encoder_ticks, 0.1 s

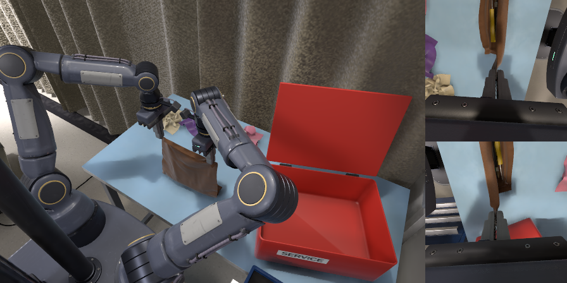R joints 29 34 72 100 -48 91 -37, 409 -143 214, 0 -6 -100, 100 2 -1, 2. L joints -6 23 32 97 -27 76 -43, 403 63 221, 0 -4 -100, -100 -1 0, 2. Torso joints 514. Base. Camera -55 -451 868, 58 38 -72, 55 -84 0
2373,2432,2867,3184,1504,3079,1628,2,1977,2313,2408,3152,1740,2913,1562,2,514,0,0,2048

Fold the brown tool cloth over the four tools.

2314,2467,2820,3132,1463,3109,1623,0,1994,2341,2407,3119,1735,2905,1538,0,515,0,0,2048
